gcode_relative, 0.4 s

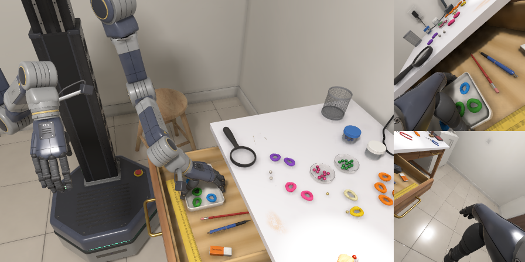R 426 26 241, 0 0 -100, 100 0 0, 96, tips 15 -12 123, 21 106 124, 4 106 125, -13 107 122, -28 104 102. L 426 386 14, 0 1 -100, -2 -100 -1, 96, tips 15 21 118, 21 -114 120, 4 -112 123, -13 -112 120, -28 -103 103. Camera 996 212 806, -73 20 -66, 26 97 0

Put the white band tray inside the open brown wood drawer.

T2 G91 G1 X0.5 Y-4.2 Z31.4
T2 M100 (thumb) 4.6 9.4 -5.7
T2 M100 (index) 0.2 -10.2 -7.1
T2 M100 (middle) -0.1 -9.3 -6.4
T2 M100 (ring) 0.1 -9.5 -7.1
T2 M100 (little) -0.5 -10.2 -8.1
